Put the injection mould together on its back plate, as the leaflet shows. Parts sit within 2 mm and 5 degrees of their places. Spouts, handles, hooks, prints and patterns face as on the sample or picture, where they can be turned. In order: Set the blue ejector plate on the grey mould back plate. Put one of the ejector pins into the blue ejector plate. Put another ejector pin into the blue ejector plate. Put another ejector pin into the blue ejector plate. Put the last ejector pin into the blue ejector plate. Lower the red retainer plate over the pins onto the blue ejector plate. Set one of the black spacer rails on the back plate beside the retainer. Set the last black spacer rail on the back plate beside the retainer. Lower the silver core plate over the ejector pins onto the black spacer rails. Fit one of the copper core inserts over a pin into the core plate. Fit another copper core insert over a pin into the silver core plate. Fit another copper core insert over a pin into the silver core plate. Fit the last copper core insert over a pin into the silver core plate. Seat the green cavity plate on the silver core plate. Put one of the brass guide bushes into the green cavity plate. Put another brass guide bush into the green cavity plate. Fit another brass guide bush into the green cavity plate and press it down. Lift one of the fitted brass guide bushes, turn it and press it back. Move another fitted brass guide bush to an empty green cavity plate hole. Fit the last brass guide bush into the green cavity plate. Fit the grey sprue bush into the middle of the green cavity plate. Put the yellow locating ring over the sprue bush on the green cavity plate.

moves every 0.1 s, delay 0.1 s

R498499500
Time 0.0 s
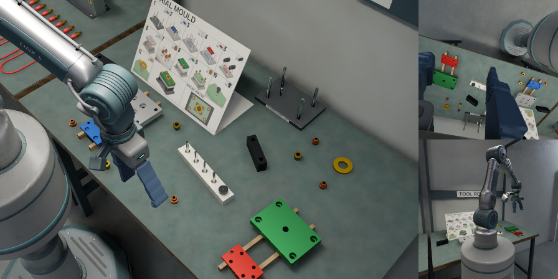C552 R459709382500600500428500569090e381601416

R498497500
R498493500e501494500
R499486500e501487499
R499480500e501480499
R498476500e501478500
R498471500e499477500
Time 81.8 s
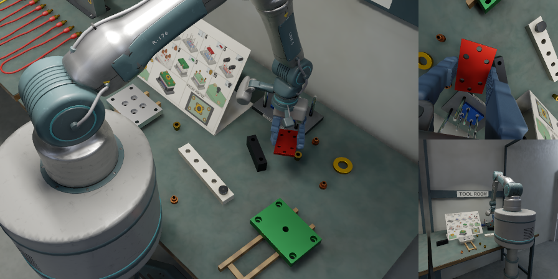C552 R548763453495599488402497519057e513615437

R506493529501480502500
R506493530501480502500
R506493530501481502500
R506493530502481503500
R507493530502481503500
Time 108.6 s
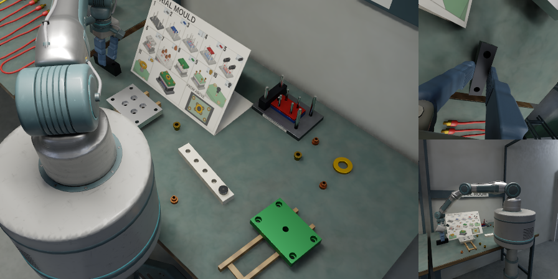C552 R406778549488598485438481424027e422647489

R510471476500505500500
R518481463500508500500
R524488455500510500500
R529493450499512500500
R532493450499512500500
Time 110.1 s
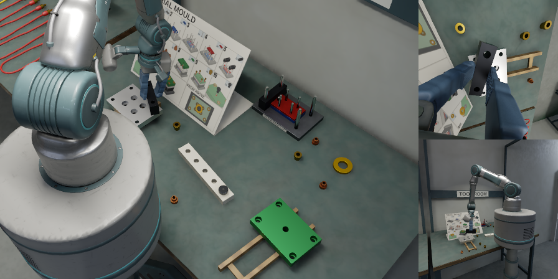C552 R455764490481598495405481475027e463607473

R548494465500515500500
R550494466500515500500
R551495468500515499500
R551495469499516499500
R552494471500516499500
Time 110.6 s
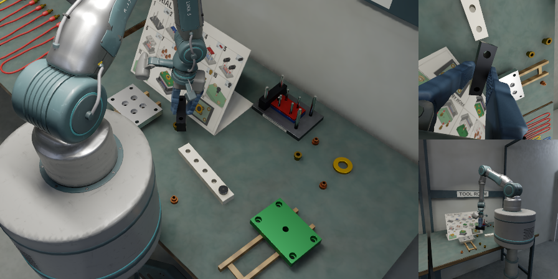C552 R483761473481598501402481504027e485604459

R553494472500516499500
R554494474500515499500
R555494476499516500500
R556494479499516500500
R557494481500516499500
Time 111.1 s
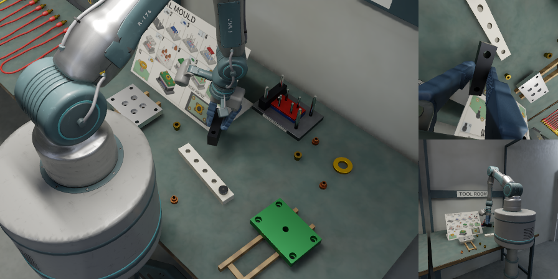C552 R510759460481598506407480531027e503604442

R557493483500516499500
R558493485500516499500
R558493488499515499500
R558494492500515499500
R558493497500515499500
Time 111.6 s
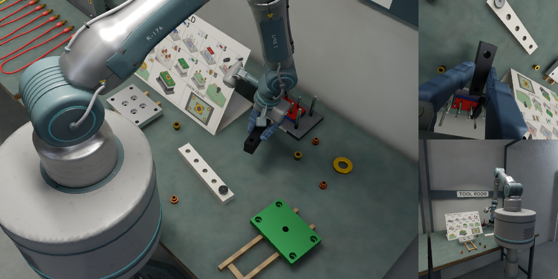C552 R536757454483598510418480553027e514607429

R558493502500515499500
R556494510500513499500
R553494519500512498500
R546495531500509498500
R538495542500506499500
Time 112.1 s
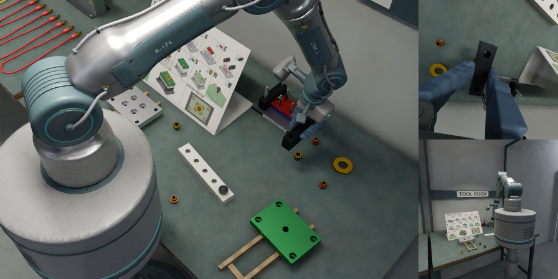C552 R565755458486598514433481571027e520618427

R524497551
R512498555500499499500
R500499552501496499500
R494499546501495499500
R492499533501496499500
